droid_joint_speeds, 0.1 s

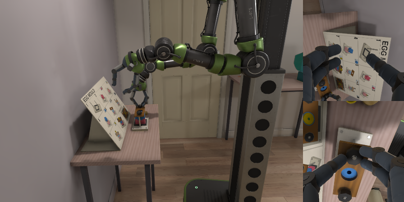R joints -18 1 85 7 -47 170, 512 -73 918, 0 0 -100, -91 -42 0, 20, tips 0 -19 145, 12 18 146, -12 18 146. L joints 9 -20 127 15 -35 163, 508 268 1128, 55 4 -83, 83 -3 55, 39, tips 0 29 146, 12 -27 147, -12 -27 147. Torso joints 833. Camera 242 1058 1362, 16 -92 -35, -99 -16 -4

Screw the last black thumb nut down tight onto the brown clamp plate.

[0.23, 0.05, -0.05, 1.26, -0.30, -2.02, 0.84, 0.000, -0.021, 0.000, 0.000, 0.024, 0.002, 0.000, 0.021, 0.000, 0.00, -0.01, 0.01, 0.00, 0.00, 0.00, 0.69, 0.000, 0.000, 0.000, 0.000, 0.000, 0.000, 0.000, 0.000, 0.000, 0.000]
